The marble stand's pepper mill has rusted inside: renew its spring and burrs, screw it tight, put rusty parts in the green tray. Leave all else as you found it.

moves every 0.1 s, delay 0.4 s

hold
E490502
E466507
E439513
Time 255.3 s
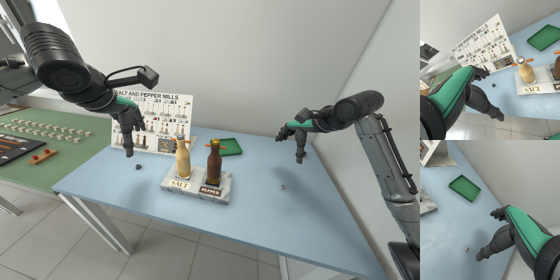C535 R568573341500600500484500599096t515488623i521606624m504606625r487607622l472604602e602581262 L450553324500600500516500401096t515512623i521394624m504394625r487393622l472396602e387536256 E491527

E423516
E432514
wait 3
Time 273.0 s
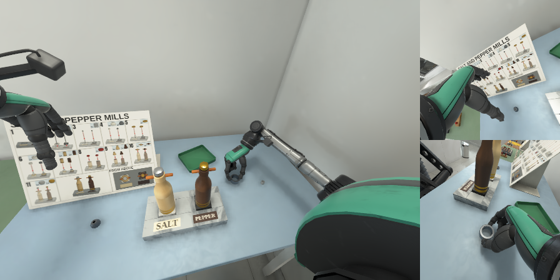C536 R531616341508593463402500480022t515521625i515570625m506546563r490543556l478542551e589576294 L418551306500600501548501412096t515512623i521394624m504394625r487393622l472396602e384543224 E471531

R500503500
R500505500
R500505500
R500505499
R500505499
R500505499
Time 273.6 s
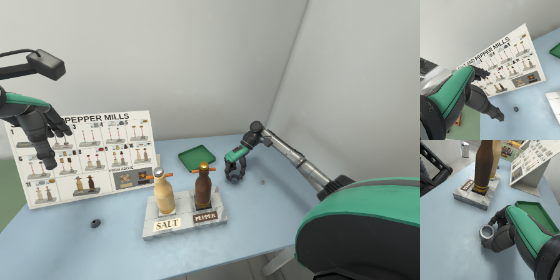C536 R531617341508593463402500480022t515521625i515570625m506546563r490543556l478542551e589577294 L418551306500600501548501412096t515512623i521394624m504394625r487393622l472396602e384543224 E471531

R500505500
R500505500
R500499500
hold
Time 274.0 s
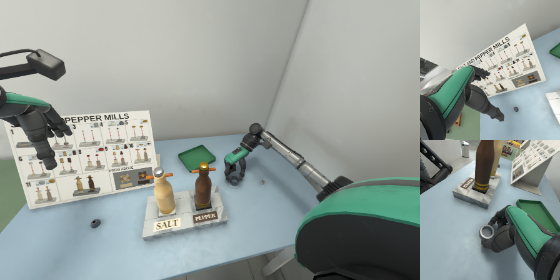C536 R531619341508593463402500480022t515521625i515570625m506546563r490543556l478542551e589577294 L418551306500600501548501412096t515512623i521394624m504394625r487393622l472396602e384543224 E471531

hold
hold
hold
hold
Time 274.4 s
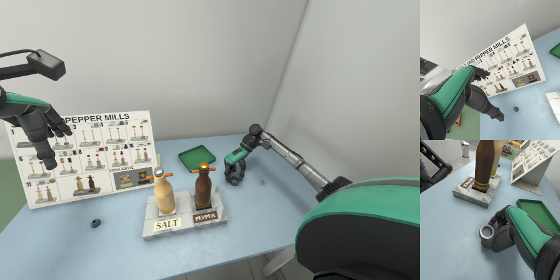C536 R531620341508593463402500480022t515520625i516570625m506546563r490543556l478542551e589578294 L418551306500600501548501412096t515512623i521394624m504394625r487393622l472396602e384543224 E471531

Rt501508498i501492498
Rt500501500i500499500
Rt500499500i500501500
Rt500499500i500501500
Rt500498500i500502500
Rt500498500i500502500
Rt500495500i500507500m500499503r500498502l500499502
Rt500497500i500506500m500498507r500499504
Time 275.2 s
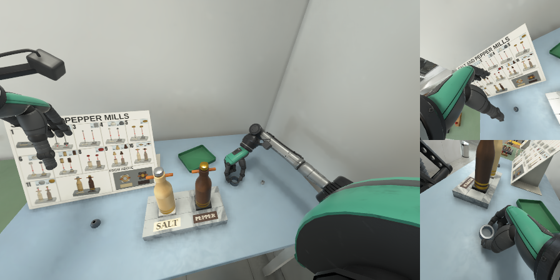C536 R531620341508593463402500480025t515519625i515571626m506546563r490543556l478542551e589577294 L418551306500600501548501412096t515512623i521394624m504394625r487393622l472396602e384543224 E471531

Rm500498507r500497504l501498505
Rm500499507r500499506l500499503
R500497500m500500505r500500504l501498503
R500490500r500500504l501499503
R500481500
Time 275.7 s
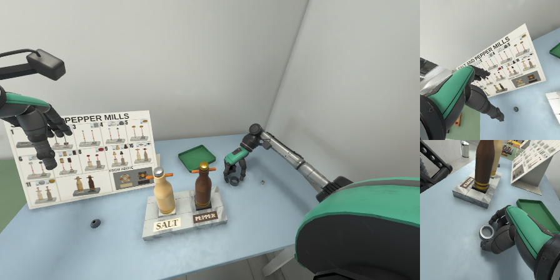C536 R531620341508593463402500480032t515514625i515578626m506544568r490542559l478541553e589577294 L418551306500600501548501412096t515512623i521394624m504394625r487393622l472396602e384543224 E471531

R500472500r500500502
R500468500l500500502
R500472500r500500501
R500481500l500500501
